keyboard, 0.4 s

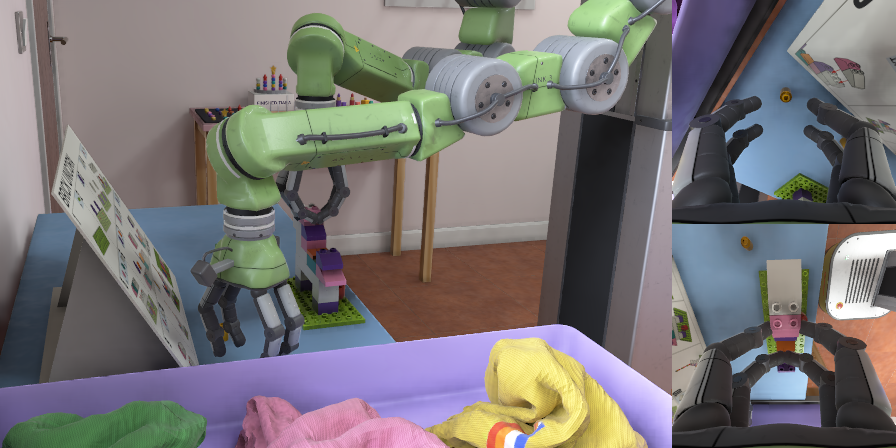R -27 320 1104, 0 100 1, 95 0 32, 24, tips 18 -18 146, 18 22 146, -18 5 141, -18 -5 141. L -95 415 833, 0 100 0, -82 0 57, 50, tips 18 33 146, 18 -33 146, -18 -34 146, -18 33 146. Base. Camera 460, 1 29 96, 100 -3 0

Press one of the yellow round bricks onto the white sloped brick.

R> x15 L> f20 w2 x18 thumb 0 -8 -1 index 0 11 -2 middle 0 11 -2 ring 0 -11 -2
